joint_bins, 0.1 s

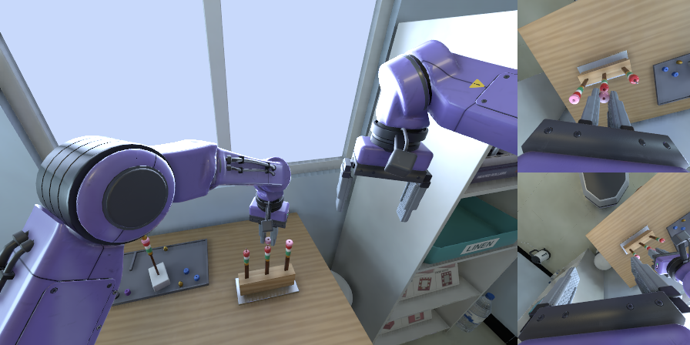R joints 140 24 69 80 90 125 -172, 478 -100 449, 0 0 -100, 0 100 0, 94. L joints 141 -7 17 81 14 -71 37, 559 99 229, 0 0 -100, 4 100 0, 19. Torso joints 719. Base. Camera 138 22 699, 83 21 -51, 24 -97 0

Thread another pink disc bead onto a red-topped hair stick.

128 128 128 128 128 128 128 255 127 128 128 129 127 130 127 0 128 128 128 128
